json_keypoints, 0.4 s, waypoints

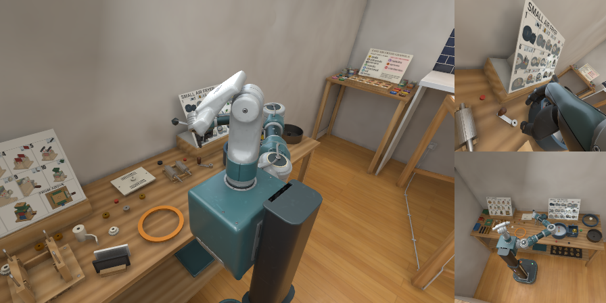R 562 -309 181, 8 -12 -99, 54 -83 15, 34, tips 15 22 124, 24 71 125, 6 71 125, -10 40 66, -21 39 60. Base. Camera -228 352 815, 57 -61 -55, -71 -70 5
{"arm": {"points": [551.6, -294.2, 300.1, 547.0, -286.0, 177.4, 576.2, -331.1, 185.3], "thumb": [14.6, 21.9, 124.5], "index": [24.0, 71.5, 125.3], "middle": [6.0, 70.9, 125.2], "ring": [-9.8, 39.9, 65.9], "little": [-21.2, 38.7, 59.8]}, "base": [0.0, 0.0, 0.000]}

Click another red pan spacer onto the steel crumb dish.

{"arm": {"points": [574.7, -172.6, 301.2, 562.8, -164.4, 179.0, 609.1, -192.4, 184.7], "thumb": [14.8, 21.9, 124.5], "index": [24.0, 71.5, 125.2], "middle": [6.0, 71.0, 125.2], "ring": [-9.8, 40.4, 66.0], "little": [-20.9, 38.6, 59.9]}}
